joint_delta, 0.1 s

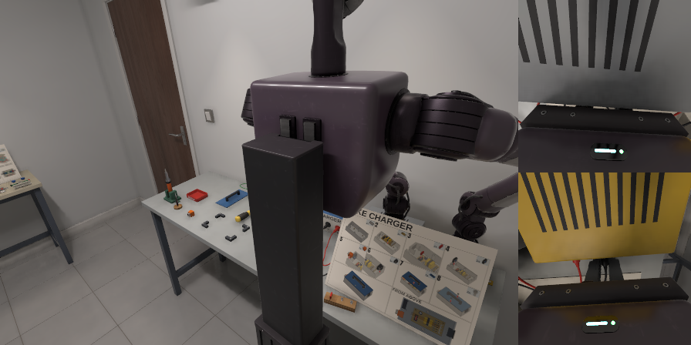R joints 67 40 -121 80 -40 -11 -52, 434 -256 828, 5 1 -100, 3 -100 -1, 12. L joints 63 -7 -120 54 -52 -10 -23, 431 -44 829, 5 0 -100, 4 -100 0, 28. Torso joints 925. Base. Camera -490 -344 1586, 62 67 -41, 70 -71 -9

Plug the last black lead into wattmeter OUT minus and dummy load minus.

R499493504485498506497489 L499499500497500502499500 B500500500
